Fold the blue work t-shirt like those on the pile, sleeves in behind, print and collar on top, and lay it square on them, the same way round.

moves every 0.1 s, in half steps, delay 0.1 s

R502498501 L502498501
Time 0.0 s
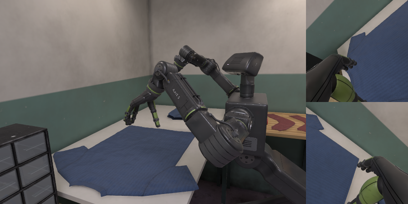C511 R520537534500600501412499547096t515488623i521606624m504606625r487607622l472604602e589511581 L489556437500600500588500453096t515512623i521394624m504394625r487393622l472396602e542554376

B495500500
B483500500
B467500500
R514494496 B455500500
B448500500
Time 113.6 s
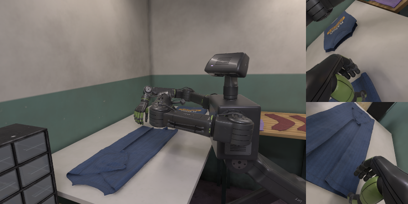C511 R479598580500600500453500412042t515518624i521575625m504576625r488576622l473578609e560560608 L529598556500600499456499410041t515481624i521424625m504425625r488424622l473422610e505557461

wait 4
R503496497
hold
hold
hold
R498504496 L500504497
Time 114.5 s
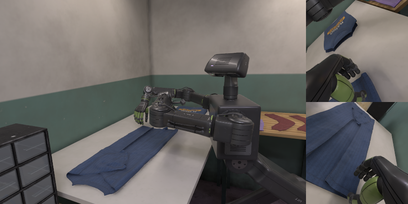C511 R479598579500600500453500412042t515518624i521575625m504576625r488576622l473578609e560560608 L529598556500600500456500410041t515481624i521424625m504425625r488424622l473422610e505557461

R495510493500498503500 L497510497e500496497
R491518492 L497518497501500498500e500494497
R491520492500498500500 L495520496e498502496
R491522492500498500500 L495522496501500498500e498510499
R489520491499496502500 L496520499503500500500
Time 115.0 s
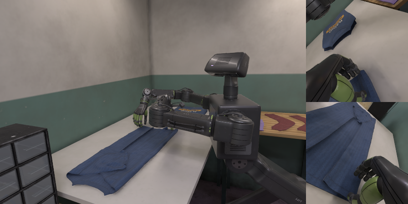C511 R477602578500600500454499411042t515518624i521575625m504576625r488576622l473578609e559561608 L527602556501600500456501410041t515481624i521424625m504425625r488424622l473422610e504557461

R493520492 L496520499
R494512495499498502500 L497514497
R497506497
R500500497 L501500498
hold
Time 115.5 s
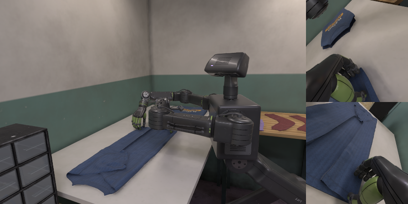C511 R475606577499600499456498410042t515518624i521575625m504576625r488576622l473578609e557563607 L526607556501600501456501410041t515481624i521425625m504425625r488424622l473422610e504559460

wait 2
R501500498 L501500498
R501504498 L501504498
R503504497 L501506498
R503504497 L501504498
R501504498 L503504497
R501504498m500500501 L503506497
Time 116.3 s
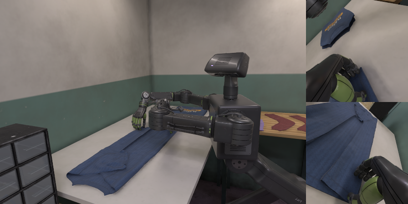C511 R475607577499600499456498410042t515518624i521575625m504576625r488576622l473578609e557564607 L526608556501600501456502410041t515481624i521425625m504425625r488424622l473422610e504560460

Rt501500501 L501506498i501500500
hold
R503504500
hold
Ri500500501 Lt500501500
R501506498 L501506498m501499501
Rt501500500
L501504496
Ri500501500 Li500499501m500499501
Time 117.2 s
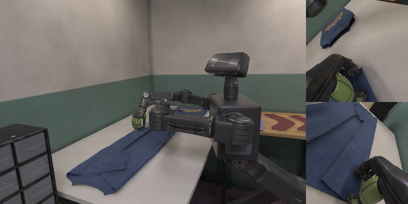C511 R474607577498600499456498410042t515518625i521575626m504575626r488576622l473578609e557564607 L526608556501600502456502410042t515482624i521425626m504425625r488424622l473422610e504560460

hold
Li499499500
Rm499500500
Rt500506500i500494500m500494500r500494500l500495500 Lt500495500i500506500m500505500r500506500l500503500
R501504496 L499506494i500505500
R499504494i500493500m500494500r500494500l500495500 L498506493i500505500m500506500r500506500l500503500
R498504493t500506500i500493500m500494500r500494500l500495500 L496506492t500495500i500506500m500505500r500506500l500503500
R498504493i500493500m500494500r500494500l500495500 L498504490m500505500r500506500l500504500
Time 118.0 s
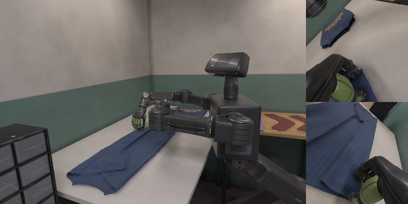C511 R474607576498600499456498410031t515523625i521568626m504569626r488568622l473572609e556564607 L526608555501600502456502410031t515478624i521431626m504431625r488431622l473426610e503561460

R499506492t500506499i500492499m500494499r500494500l500495500 L498506490t500496500i500506500m500505500r500506500
R499506492t500507499i500492499m500494499r500494499l500495500 L498506490t500495500i500506500m500505500r500506500l500504500
R498504493i500493500m500494500r500494500l500495500 L498506490i500506500m500505500r500506500l500505500
R498504493i500494500r500494500l500495500 L498506490t500495500i500506500m500505500r500506500l500505500
R498504493t500504500i500493499m500495500r500495500l500495500 L496506492t500495500i500507500m500505500r500506500l500506500
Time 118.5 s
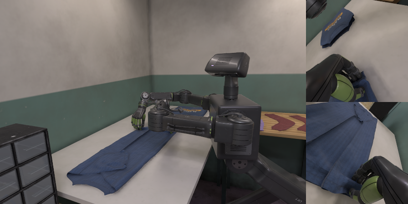C511 R473607575499600499456498410016t515529624i521559626m504561625r488560622l473565609e555564606 L526608554501600502456502410019t515472624i521438626m504438625r488440622l472432610e503561458

R499504492t500504500i500492499m500494500r500494500l500495500 L495506491t501495500i500507500m500505500r500506499l500506500
R499504492t500505500m500495500r500495500l500495500 L496506489t500495500i500508499m500505500r500506499l500506500
R498504493t500507500i500493499m500494500r500495500l500495500 L496506489t500494500i500509499m500506500r500506500l500506500
R498506493t501502499i500493498m500494499r500494500l500495500 L498506490t500494500i500509499m500506500l500506500
R498506493m500494499r500495500l500495500 L498506490t500493499i500508498m500506499r500505500l500506500
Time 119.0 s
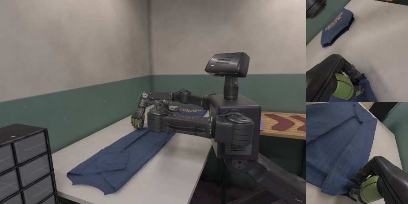C511 R473607573499600499456498410009t515528626i522551626m504553626r488550622l472556609e554564606 L525608552501600502456502410006t515467625i522447626m504445626r488449622l472442610e502561456

R499504494m500494500l500495500 Lt500496499m500507499l500506499
Rt501512498m500499499l500495500 Lt500494499i499504499m500502499l501507499
Rt501521496i499494498m501498498 Lt501485496i499507497m500503498
Rt502528492i498490496m501496497 L498506496t502477493i498511496m500505497
Rt503527491i498488495m501495497 Lt503472489i498514494m500507496l500501500
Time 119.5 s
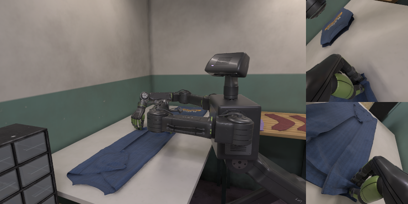C511 R472607573499600499456498410005t515531625i522550626m504551625r488547622l472550609e554564606 L525608552500600502456502410003t515467626i521450625m504447626r487452622l473450609e502561456

R500506497i498486494m500493497 L500504497m501507497
L500504497
R503504497t502525491
Rt502526491m501492497
Ri496486494
Rt503526491m501492496
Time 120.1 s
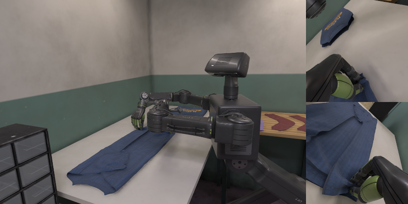C511 R472607573499600499456498410003t515532625i523550626m504551626r488547622l472549609e554564606 L524608551500600502456502410002t514465625i519448626m504448625r487452622l472451609e502561456

hold
Ri499485494
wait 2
R500496497501500498500t503527490 L500496497
R500486497 L498486496
R499478494501500498500 L497476495
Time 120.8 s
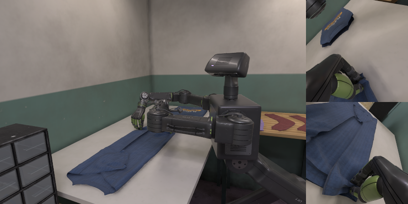C511 R472606572499600499456499410002t514532625i522549625m504551626r488547622l472549609e554564605 L524608551500600501456501410002t514465625i519448626m504448625r487452622l472451609e502560456

R499470492501498498500 L499470492
R496464489 L499466489
R496460489 L497464487501500498500
R496462486 L496462486503500497500
R494462482 L494462482504500498500e497472482
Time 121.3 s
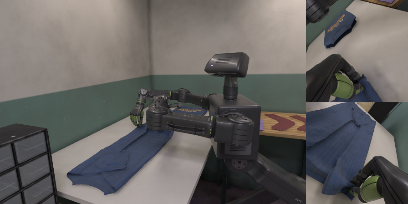C511 R471599571500600500456500410002t514532625i522549625m504551626r488547622l472549609e552561604 L523600550501600502456502410002t514465625i519448626m504448625r487452622l472451609e501557454

R492462481 L492464481e498464477
R492464481 L492466481503500500500e498474480
R492468481 L494470479503500497500e496486479
R494472479 L494472479503500497500
R494476482 L492476481
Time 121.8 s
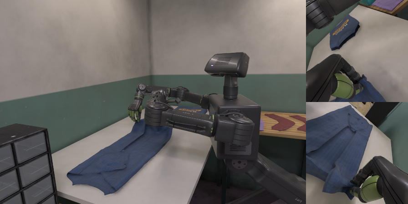C511 R469590566500600500456500410002t514532625i522549625m504551626r488547622l472549609e548558602 L521592545503600505456506410002t514465625i519447626m504448625r487452622l472451609e500551448

R494480485 L494482485503500500500
R498488490 L498488490
hold
hold
hold
